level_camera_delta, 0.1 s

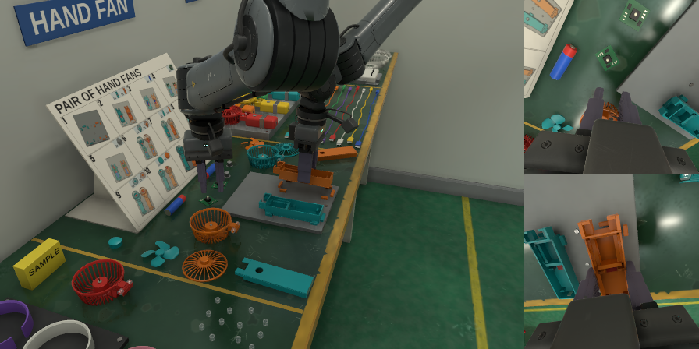R 95 467 810, -5 99 -9, 34 11 94, 40. L -116 455 745, 0 100 0, 99 0 10, 25. Base. Camera 524, -1 50 87, 100 2 0

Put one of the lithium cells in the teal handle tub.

R500500500500500500494 L461501506500529500500 B500500500
